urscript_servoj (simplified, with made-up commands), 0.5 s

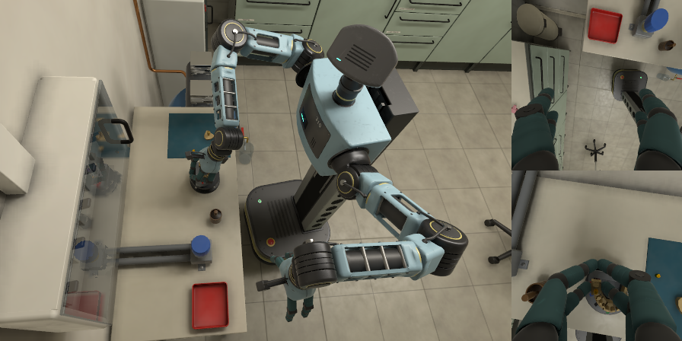R joints 109 11 -114 102 -104 67 5, 489 19 105, 45 0 -89, 1 -100 0, 0, tips 19 -5 130, 19 8 130, -19 13 131, -19 -15 131. L joints 21 124 -4 100 -55 102 -83, 342 456 338, 0 0 -100, 0 -100 0, 112, tips 19 66 131, 19 -66 131, -19 -66 131, -19 66 131. Torso joints 728. Base. Camera 536 536 1133, -21 -42 -88, -96 24 12
right: servoj([1.9019, 0.1920, -1.9826, 1.7853, -1.8105, 1.1764, 0.0924])
right: rq_move(255)
right: set_thumb([0.019, -0.005, 0.130])
right: set_index([0.019, 0.008, 0.130])
right: set_middle([-0.019, 0.013, 0.131])
right: set_ring([-0.019, -0.015, 0.131])
left: servoj([0.3595, 2.1558, -0.0668, 1.7529, -0.9588, 1.7721, -1.4530])
left: rq_move(0)
left: set_thumb([0.019, 0.066, 0.131])
left: set_index([0.019, -0.066, 0.131])
left: set_middle([-0.019, -0.066, 0.131])
left: set_ring([-0.019, 0.066, 0.131])
set_torso([0.728])
set_base([0.000, 0.000, 0.0000])

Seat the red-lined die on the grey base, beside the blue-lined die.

right: servoj([1.8923, 0.1883, -1.9916, 1.7821, -1.8215, 1.1696, 0.0940])
right: set_thumb([0.019, -0.003, 0.130])
right: set_index([0.019, 0.004, 0.130])
right: set_middle([-0.019, 0.008, 0.129])
right: set_ring([-0.019, -0.010, 0.129])
set_base([0.000, 0.000, 0.0002])
